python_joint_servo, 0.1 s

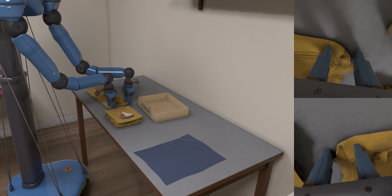R joints -43 24 65 9 -79 1, 446 172 820, 2 22 -97, -66 73 15, 42. L joints 3 22 69 -5 -94 -142, 548 258 819, -7 8 -99, 65 -75 -11, 42. Torso joints 736. Base. Camera 805 -1436 1553, -6 92 -38, 100 7 1
right.servo_j([-0.753, 0.410, 1.138, 0.151, -1.382, 0.016])
right.gripper.move(0.042)
left.servo_j([0.049, 0.375, 1.203, -0.089, -1.647, -2.479])
left.gripper.move(0.042)
torso.move(0.736)
base.move(0.000, 0.000, 0.000)

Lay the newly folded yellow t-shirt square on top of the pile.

right.servo_j([-0.753, 0.414, 1.123, 0.151, -1.371, 0.015])
left.servo_j([0.049, 0.378, 1.190, -0.088, -1.637, -2.478])
